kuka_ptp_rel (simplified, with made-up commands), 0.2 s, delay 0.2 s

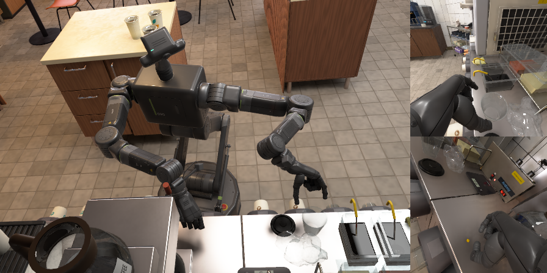R joints 96 -13 -86 61 67 -61 34, 531 243 46, 0 0 -100, 71 71 0, 12, tips 17 28 107, 18 66 108, 6 43 75, -10 40 66, -21 39 59. L joints -19 84 40 112 -141 103 -48, 411 623 132, 52 23 -82, 40 -92 0, 55, tips 15 1 125, 15 -94 125, 6 -44 74, -10 -40 66, -22 -39 60. Torso joints 199. Camera 1057 552 1071, -65 -27 -71, -27 96 -12

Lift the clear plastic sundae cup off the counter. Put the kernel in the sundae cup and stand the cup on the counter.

R: GRIP(12.0)
L: GRIP(58.1)
L: SET_thumb({thumb_x -0.8, thumb_y 2.8, thumb_z 0.1})
L: SET_index({index_x 1.2, index_y -4.4, index_z 0.2})
L: SET_middle({middle_x -1.0, middle_y -1.0, middle_z 11.9})
L: SET_ring({ring_x 0.3, ring_y 0.8, ring_z 5.5})
L: SET_little({little_x 0.3, little_y 0.2, little_z 1.1})
